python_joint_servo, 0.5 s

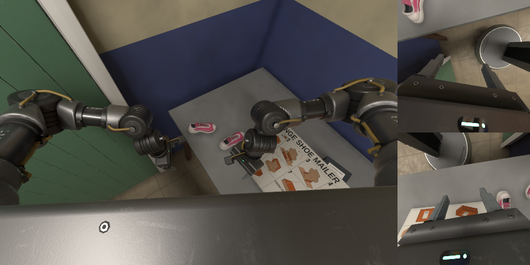R joints 66 32 -103 124 -71 -26 54, 311 -168 182, -11 14 -98, 84 55 -1, 72. L joints 65 24 -104 114 -61 -37 83, 381 95 162, 12 -22 -97, -99 -6 -11, 90. Torso joints 945. Base. Camera 119 -4 842, 48 -2 -88, -5 -100 0
right.servo_j([1.146, 0.561, -1.803, 2.172, -1.233, -0.449, 0.948])
right.gripper.move(0.072)
left.servo_j([1.127, 0.423, -1.815, 1.995, -1.064, -0.646, 1.450])
left.gripper.move(0.090)
torso.move(0.945)
base.move(0.000, 0.000, 0.000)

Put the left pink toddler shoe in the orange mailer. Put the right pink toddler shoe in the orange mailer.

right.servo_j([1.146, 0.559, -1.804, 2.179, -1.236, -0.455, 0.959])
left.servo_j([1.127, 0.427, -1.817, 2.004, -1.066, -0.653, 1.454])
base.move(0.058, -0.002, -0.051)
